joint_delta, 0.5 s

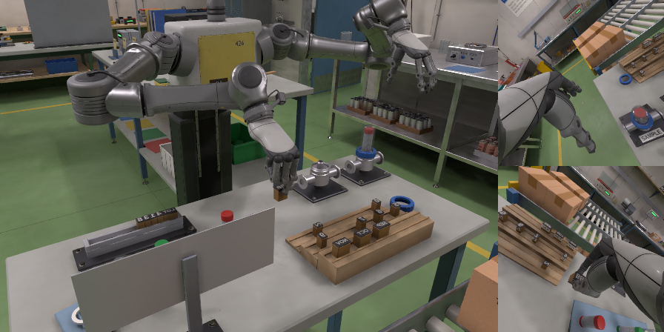R joints 66 60 -63 114 49 -77 73, 694 -215 144, 1 0 -100, 100 -4 1, 5, tips 16 35 134, 17 64 135, 7 49 67, -12 47 60. L joints 51 68 -22 128 65 -99 57, 598 312 273, 0 0 -100, -100 0 0, 104, tips 9 10 133, 25 -112 135, 7 -113 135, -11 -113 131. Torso joints 694. Base. Camera 1262 -680 548, -75 50 -44, 56 83 -1

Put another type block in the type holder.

R415685535607536587465495t501514496i502487495m500500500r500500501 L503500499499501498500500 T498 B500500500
